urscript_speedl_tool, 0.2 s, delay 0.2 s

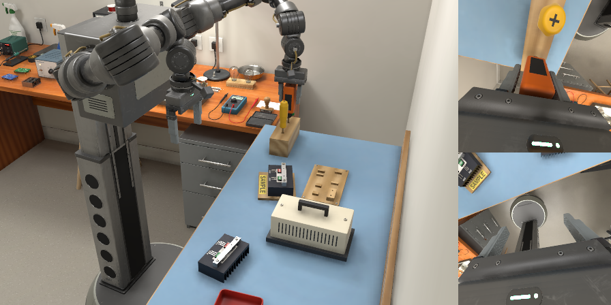R -124 632 1154, 0 100 0, -45 0 -89, 110. L 215 773 1630, 0 100 0, -94 0 34, 54. Base. Camera 941, -1 52 85, 100 1 0

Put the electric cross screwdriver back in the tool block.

speedl(in_tool([0.000, 0.000, 0.000, 0.00, 0.00, 0.00]), a=5) # right
rq_move(0) # right
speedl(in_tool([0.002, 0.001, -0.125, -0.01, 0.00, 0.00]), a=5) # left
rq_move(37) # left
set_base([0.000, 0.000, 0.00])
